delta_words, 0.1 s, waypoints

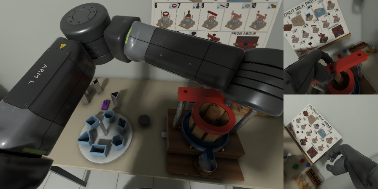R 486 75 347, -8 97 24, -29 -26 92, 12, tips 14 33 124, 24 60 126, 6 61 125, -10 40 66, -21 39 60. L 230 290 259, 28 95 13, -8 16 -98, 28, tips 14 -24 124, 23 -67 126, 7 -67 125, -10 -43 56, -22 -42 50. Base. Head 18 43. Camera 577, -2 74 67, 100 3 0

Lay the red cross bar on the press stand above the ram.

R right 1 tipaway 0t500500500i499500500m500500500l500500500 L down 14 close 15t506466487i498519494m499515494r500500500l500500500 B500499500 E496503
